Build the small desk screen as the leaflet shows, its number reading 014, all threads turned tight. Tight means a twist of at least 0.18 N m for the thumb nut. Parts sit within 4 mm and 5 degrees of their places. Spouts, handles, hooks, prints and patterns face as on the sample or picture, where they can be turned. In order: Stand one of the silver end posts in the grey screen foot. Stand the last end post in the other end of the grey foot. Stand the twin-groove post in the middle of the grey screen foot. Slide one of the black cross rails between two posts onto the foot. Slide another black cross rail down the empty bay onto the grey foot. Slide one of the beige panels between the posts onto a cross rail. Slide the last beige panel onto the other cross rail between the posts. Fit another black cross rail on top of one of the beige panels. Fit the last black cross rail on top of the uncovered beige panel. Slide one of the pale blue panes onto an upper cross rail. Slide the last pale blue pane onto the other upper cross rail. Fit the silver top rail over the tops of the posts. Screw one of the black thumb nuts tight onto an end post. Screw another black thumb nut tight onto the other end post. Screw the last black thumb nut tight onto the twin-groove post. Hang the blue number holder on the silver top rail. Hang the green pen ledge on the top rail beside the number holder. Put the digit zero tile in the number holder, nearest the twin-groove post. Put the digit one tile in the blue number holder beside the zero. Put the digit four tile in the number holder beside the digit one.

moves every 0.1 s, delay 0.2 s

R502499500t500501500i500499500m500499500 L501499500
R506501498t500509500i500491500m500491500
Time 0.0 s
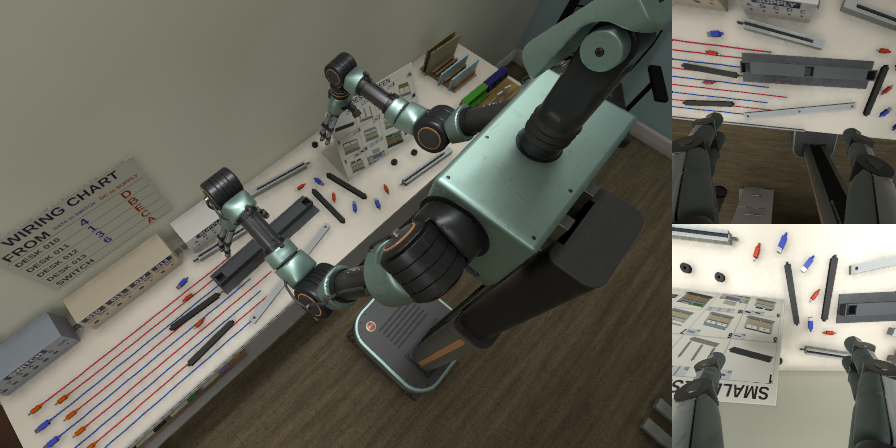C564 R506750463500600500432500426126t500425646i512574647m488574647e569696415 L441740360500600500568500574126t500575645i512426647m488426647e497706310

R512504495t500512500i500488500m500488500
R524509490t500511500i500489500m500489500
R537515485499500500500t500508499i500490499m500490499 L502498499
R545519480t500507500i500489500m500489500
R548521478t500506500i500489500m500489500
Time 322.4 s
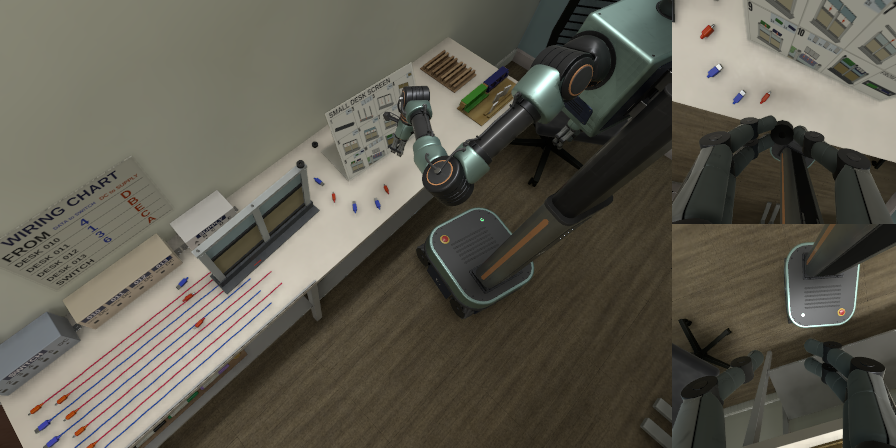C564 R725799488499600494412496453045t500469645i512530646m488530646e765708431 L558763453498600504550497587017t500518645i512484646m488483647e570693374

hold
hold
hold
hold
B500502500
B499506500
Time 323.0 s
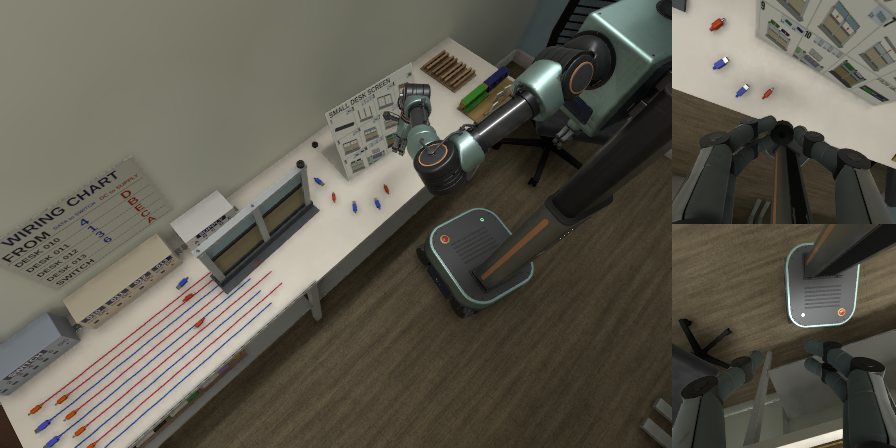C564 R725799488499600494412496453045t500469645i512530646m488530646e765708431 L558760452499600504545496589017t500518645i512484645m488483647e562679373

B497513500
B495520500
B494527500
B493533500
B492538500
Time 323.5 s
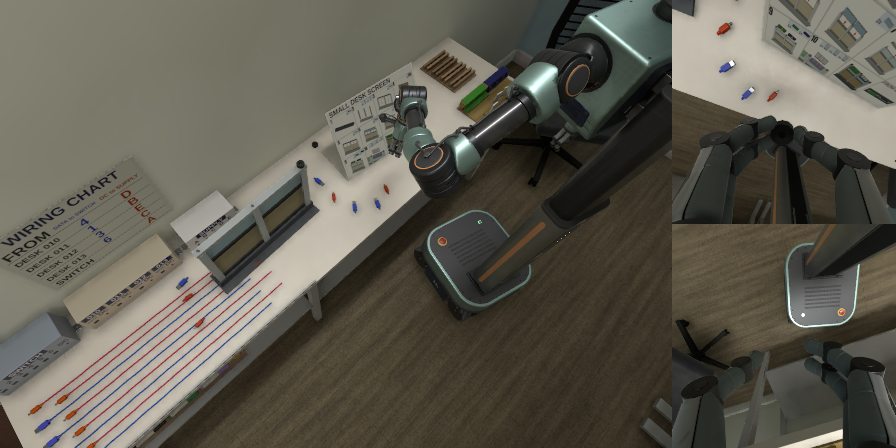C564 R721799485499600493412496453045t500469645i512530646m488530646e762708428 L554760448499600504545497589017t500518645i512484645m488483647e558679370

B491544500
B490548501
B489553501
B487559500
B487562500
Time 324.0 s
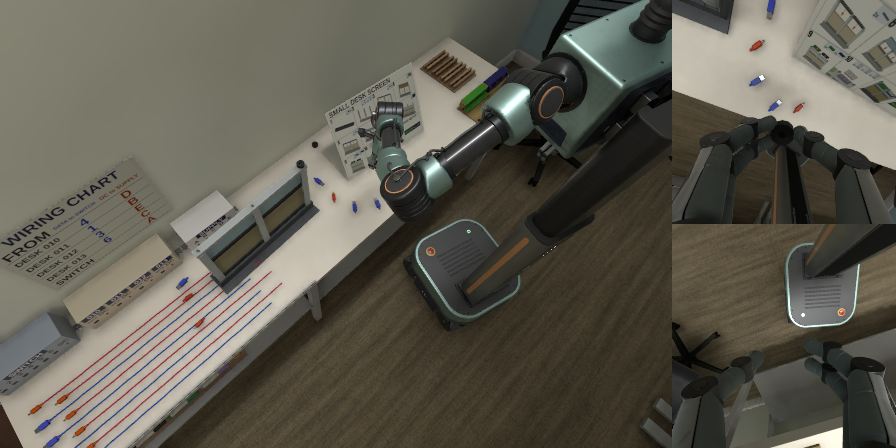C564 R703799470499600493412496453045t500469645i512530646m488530646e745708415 L536760433499600504545497589017t500518645i512484645m488483647e542679356

B486566500
L499500498 B486568501
B485570500
B485571500
B484572500
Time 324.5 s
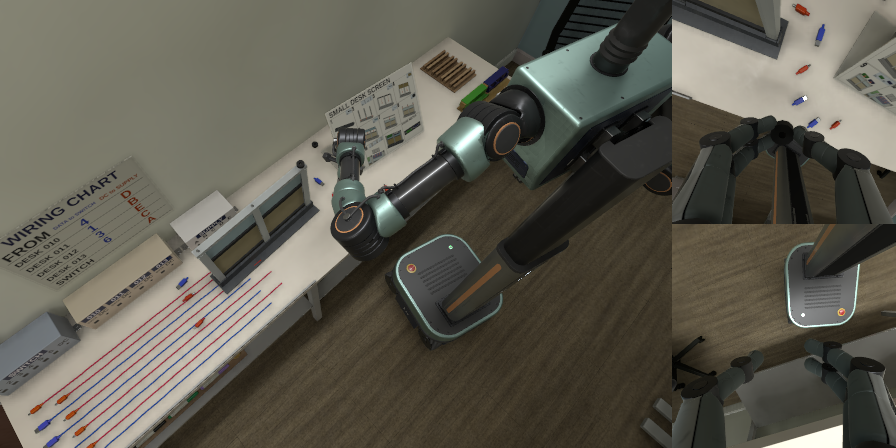C564 R676799447499600494412496453045t500469645i512530646m488530646e720708392 L509760409499600504544496590017t500518645i512484645m488483647e516679334

B484573501
B484574501
B484575500
B485573500
B485570500
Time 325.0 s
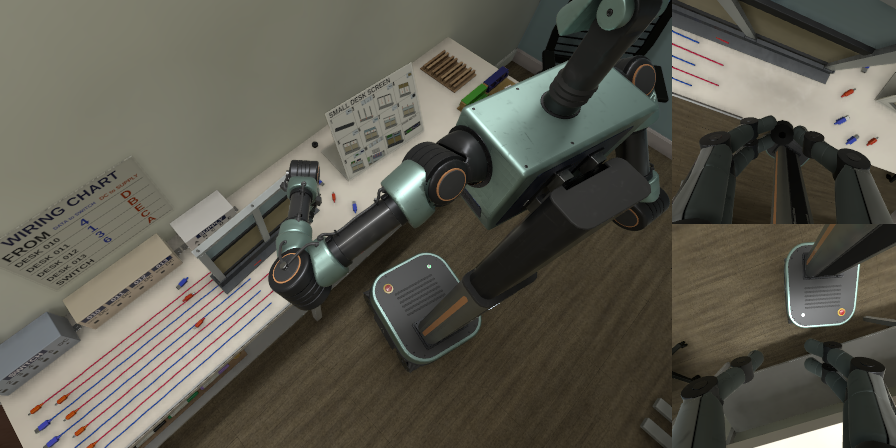C564 R647799421499600493412496453045t500469645i512530646m488530646e690708367 L480760383499600504544497590017t500518645i512484645m488483647e487679308

B486567501
B486565500
B487560500
B488557500
B489552501
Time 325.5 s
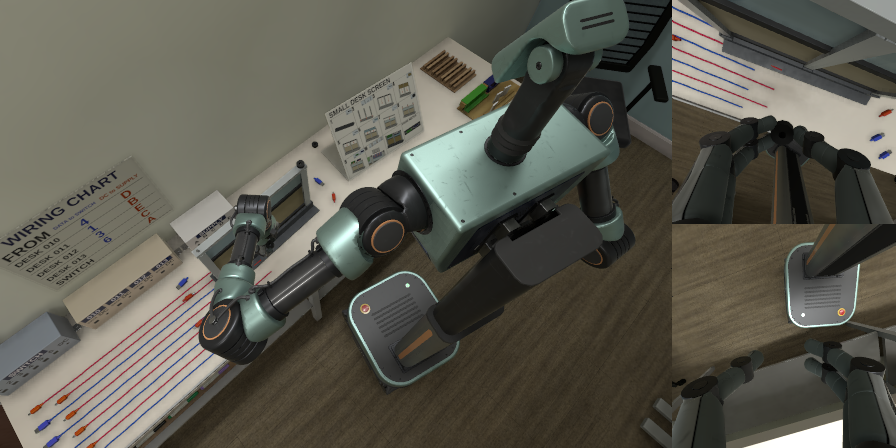C564 R621799399499600494412496453045t500469645i512530646m488530646e662708342 L454760361499600504544496590017t500518645i512484645m488483647e459679283

B490547501
B491543500
B492537500
B493531500
B495524500
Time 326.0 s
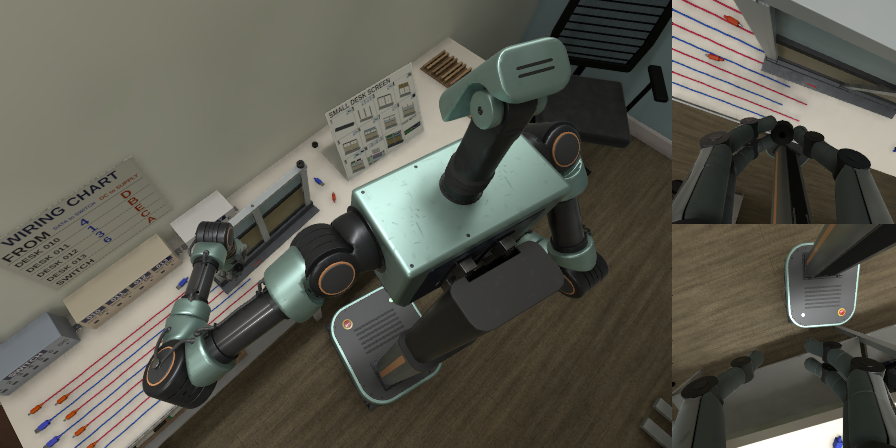C564 R600799381499600494412496453045t500469645i512530646m488530646e641708324 L433760343499600504544496590017t500518645i512484645m488483647e438679265

B496519500
B498511500
B499505500
hold
hold
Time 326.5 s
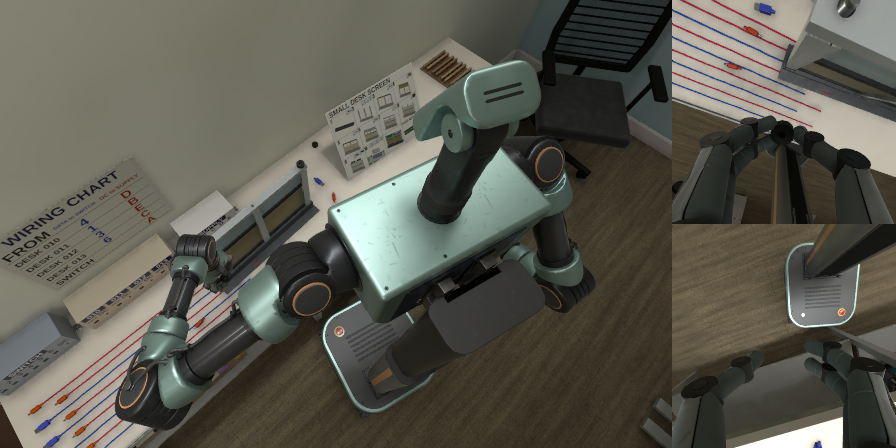C564 R591799372499600494412496453045t500469645i512530646m488530646e632708316 L424760334499600504544496590017t500518645i512484645m488483647e429679257

hold
hold
hold
L498493503500498500500
L497483508499495500500
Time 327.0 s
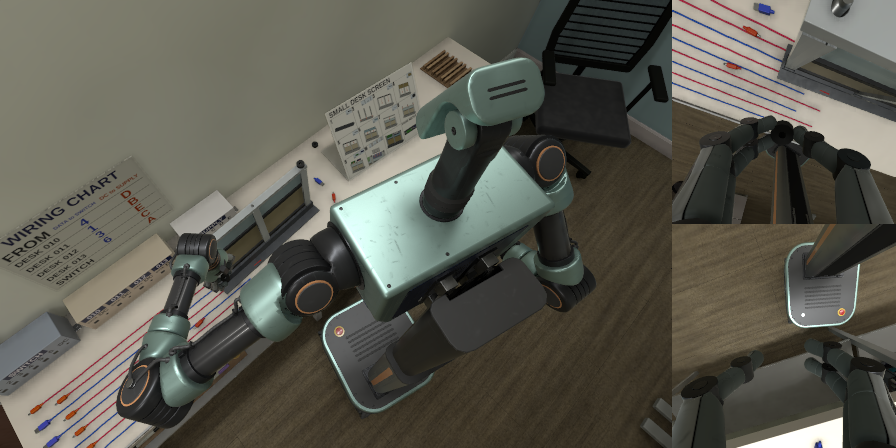C564 R591799373499600493412496453045t500469645i512530646m488530646e632708316 L424760335499600504544496590017t500518645i512484645m488483647e429679257

L494470516497491500500
L490461522496487500500m500508497
L484460525496485500500
L479467525496485500500
L478481521498487500500
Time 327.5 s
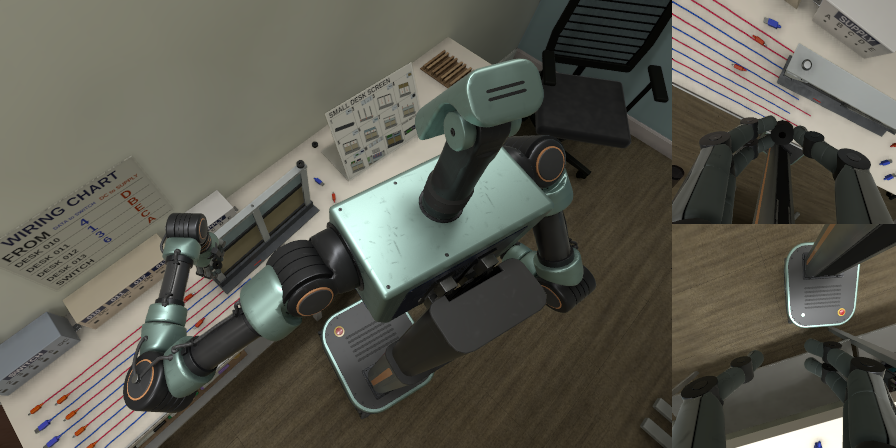C564 R591799373499600494412496453045t500469645i512530646m488530646e632708316 L420747342499600500530500595017t500518645i512484645m488483647e428684261

L480495515499490500500
L486504507
L493506503500498500500t500493497i500503499
L497504500
L499501499500500501500
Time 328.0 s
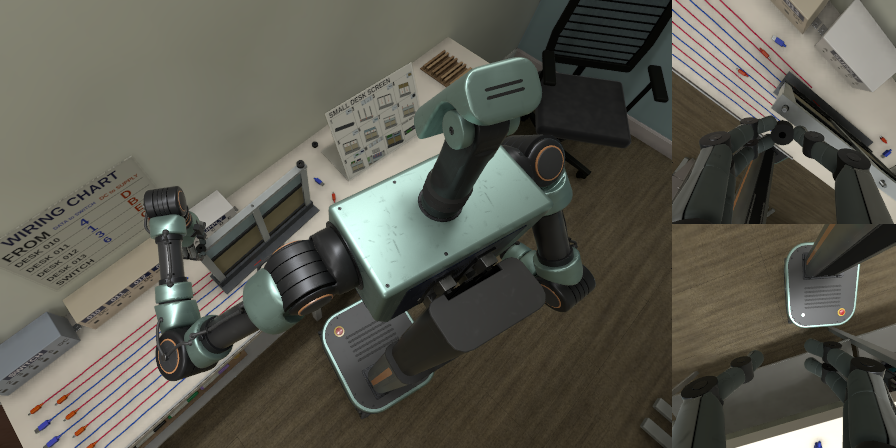C564 R591799373499600493412496453045t500469645i512530646m488530646e632708316 L411742350500600497514503599017t500518645i512484645m488483647e431700276

Lt500492497i500504499m500509497
Lt500491497i500505499m500510496
hold
hold
hold
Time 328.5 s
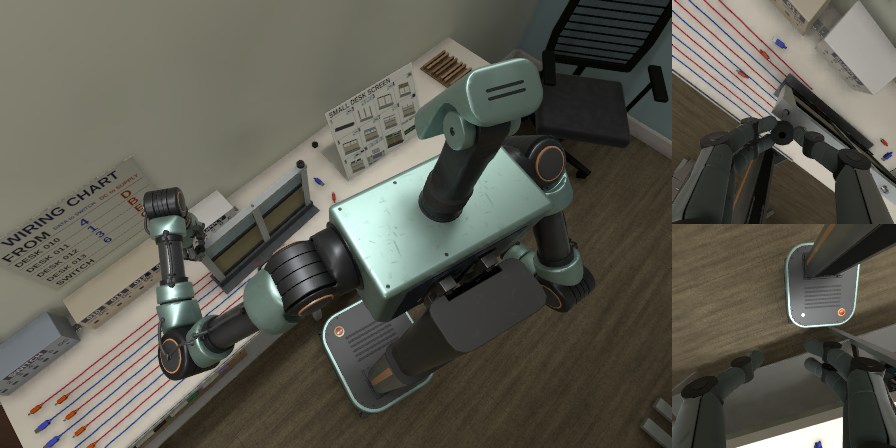C564 R591799373499600493412496453045t500469645i512530646m488530646e632708316 L410743350500600497513503599017t500517645i512484646m488483646e432701277

hold
L502499500
hold
Li500503499m500508497
hold
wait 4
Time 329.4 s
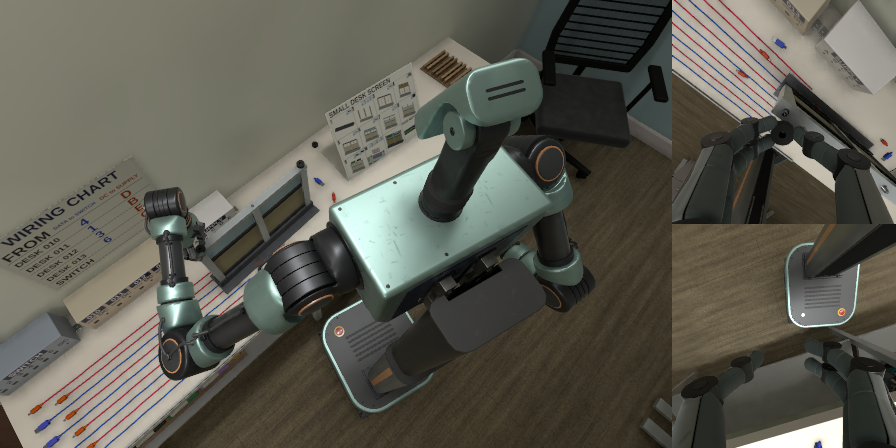C564 R591799373499600493412496453045t500469645i512530646m488530646e632708316 L410743350500600497513503599017t500517645i512484646m488483646e432701277

L498499501
L494500501
L492501502
L493502501
L496502501
L498502500
L500502500
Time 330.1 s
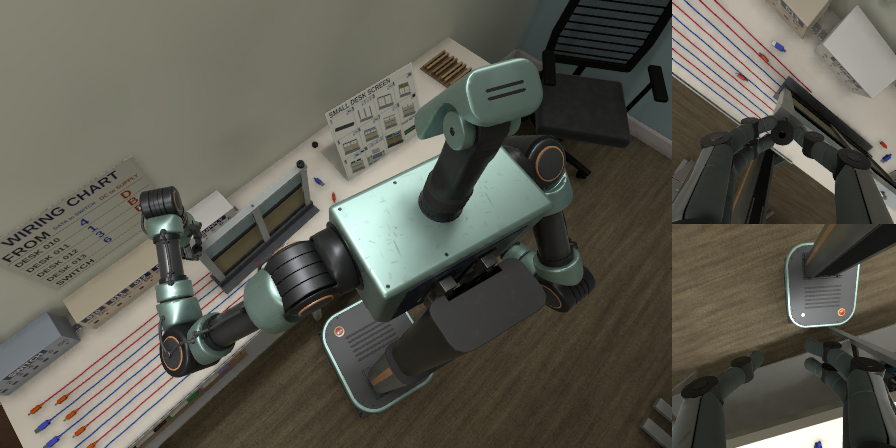C564 R591799373499600493412496453045t500469645i512530646m488530646e632708316 L407744351500600497513503599017t500517645i512484646m488483646e432701279

L501503500
L501503500
L501503500
hold
hold
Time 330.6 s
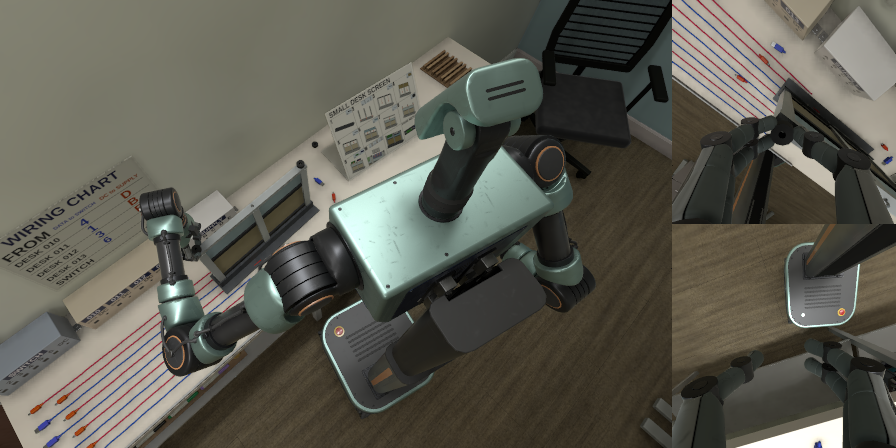C564 R591799373499600493412496453045t500469645i512530646m488530646e632708316 L406746351500600497513503599017t500517645i512484646m488483646e433702279

hold
L501500500500522500500
L502500500500545500500t500492497i500505498m500509497
L502500500500555500500
L502499499500556500500
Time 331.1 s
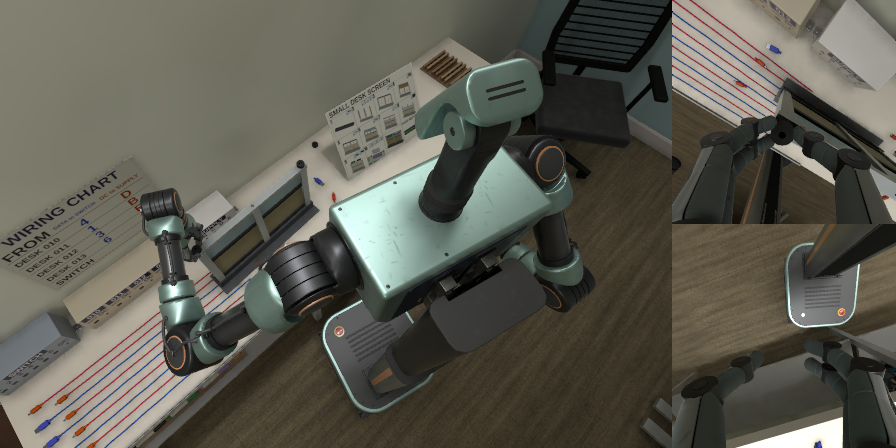C564 R591799373499600493412496453045t500469645i512530646m488530646e632708316 L406746351499600497533503594017t500517645i512484646m488483646e433703279

L502499499500556500500
L501500499500556500500
L501500499500555500500
L501499499500555500500
L501499499500556500500
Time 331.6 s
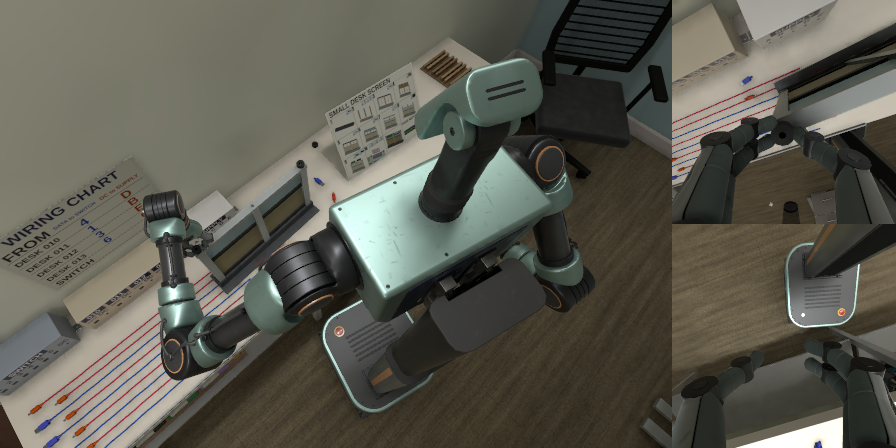C564 R591799373499600493412496453045t500469645i512530646m488530646e632708316 L406746351497600499597503523017t500517645i512485645m488483646e433702277

L501500499500557500500
L501500499500556500500
L501499499500555500500
L500499499500556500500
L500500499500557500500
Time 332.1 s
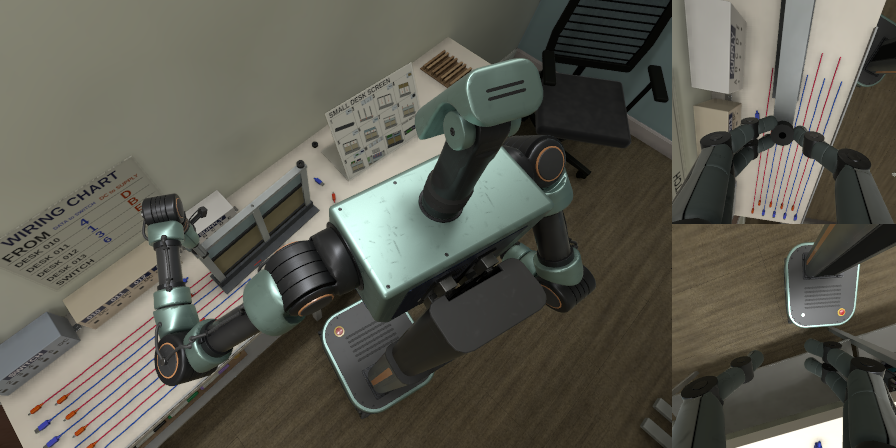C564 R591799373499600494412496453045t500469645i512530646m488530646e632708316 L407746350498600502572503430017t500517645i512485645m488483646e431699274

L500500500500556500500
L500499500500555500500
L500499500500556500500
L500499500500555500500
L500499500500557500500
